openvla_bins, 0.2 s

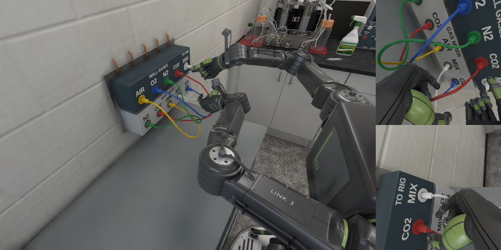R 26 -251 874, -95 18 26, 25 -9 96, 17, tips 15 25 124, 15 69 125, 6 43 74, -10 40 66, -22 40 59. L 84 -144 834, 2 -60 80, 77 -50 -40, 31, tips 15 -15 125, 15 -78 125, 7 -44 74, -10 -40 66, -22 -39 59. Base. Camera 694, -4 -75 -66

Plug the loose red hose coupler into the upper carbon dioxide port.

158 119 118 131 122 120 44 128 128 128 128 128 128 128 128 128 128 128 128 128 128 128 129 133 120 128 128 128 81 128 128 128 128 128 128 128 128 128 128 128 128 128 128 128 128 128 128
